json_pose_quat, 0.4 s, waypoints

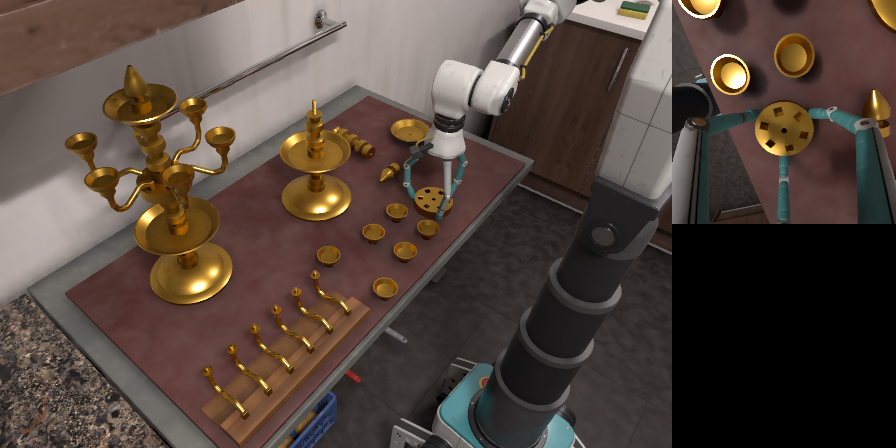R 358 -50 27, 0 0 -100, 76 -65 0, 82, tips 0 -47 200, 42 24 200, -41 23 200. Base. Camera -80 708 791, 50 -50 -70, -71 -71 1
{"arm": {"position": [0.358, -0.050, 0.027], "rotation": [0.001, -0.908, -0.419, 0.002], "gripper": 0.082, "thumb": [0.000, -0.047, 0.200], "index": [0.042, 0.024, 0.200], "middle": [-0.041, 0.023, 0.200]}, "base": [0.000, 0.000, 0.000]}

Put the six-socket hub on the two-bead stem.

{"arm": {"position": [0.360, -0.049, 0.045], "gripper": 0.064, "thumb": [0.000, -0.018, 0.193], "index": [0.005, 0.002, 0.191], "middle": [-0.006, 0.003, 0.191]}}
